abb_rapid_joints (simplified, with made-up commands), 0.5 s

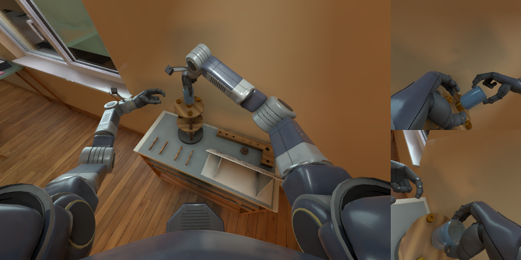R joints 4 77 -63 59 45 -73 32, 656 27 414, 0 0 -100, 96 29 0, 50, tips 14 12 124, 24 77 125, 6 78 125, -10 43 55, -22 42 51. L joints 28 53 -29 26 116 -81 -14, 639 171 379, -21 -98 0, -98 21 0, 44, tips 14 -17 124, 24 -76 125, 6 -76 126, -10 -41 66, -21 -39 59. Torso joints 771. Base. Head -1 55. Camera 108 0 841, 57 -1 -82, -2 -100 0
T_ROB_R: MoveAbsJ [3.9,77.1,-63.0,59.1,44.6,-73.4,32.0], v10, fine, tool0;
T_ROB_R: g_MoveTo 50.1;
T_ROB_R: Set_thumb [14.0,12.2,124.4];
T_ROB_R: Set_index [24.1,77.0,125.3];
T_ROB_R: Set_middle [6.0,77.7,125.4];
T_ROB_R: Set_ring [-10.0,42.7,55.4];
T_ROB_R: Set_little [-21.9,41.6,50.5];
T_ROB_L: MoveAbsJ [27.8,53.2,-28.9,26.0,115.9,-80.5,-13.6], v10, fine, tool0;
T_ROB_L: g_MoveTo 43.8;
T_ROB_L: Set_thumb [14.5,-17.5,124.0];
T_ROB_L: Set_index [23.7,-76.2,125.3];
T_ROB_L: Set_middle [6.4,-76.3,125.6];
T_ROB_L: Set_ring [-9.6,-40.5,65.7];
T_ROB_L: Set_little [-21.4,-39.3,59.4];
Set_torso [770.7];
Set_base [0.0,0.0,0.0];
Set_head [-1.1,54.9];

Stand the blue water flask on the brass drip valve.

T_ROB_R: MoveAbsJ [3.9,77.0,-63.0,58.9,44.5,-73.4,32.0], v10, fine, tool0;
T_ROB_R: g_MoveTo 61.5;
T_ROB_R: Set_thumb [14.3,4.9,124.5];
T_ROB_R: Set_index [24.1,85.1,125.7];
T_ROB_R: Set_middle [6.0,85.6,125.6];
T_ROB_R: Set_ring [-10.5,42.2,55.6];
T_ROB_R: Set_little [-21.5,41.6,50.4];
T_ROB_L: MoveAbsJ [27.8,53.3,-28.9,26.0,115.9,-80.5,-13.6], v10, fine, tool0;
T_ROB_L: g_MoveTo 43.7;
T_ROB_L: Set_thumb [14.6,-17.6,124.1];
T_ROB_L: Set_index [23.7,-76.2,125.2];
T_ROB_L: Set_middle [6.4,-76.4,125.6];
T_ROB_L: Set_ring [-9.7,-40.6,65.6];
T_ROB_L: Set_little [-20.9,-39.1,59.4];
Set_base [-0.2,-0.2,0.0];
Set_head [-1.0,54.9];
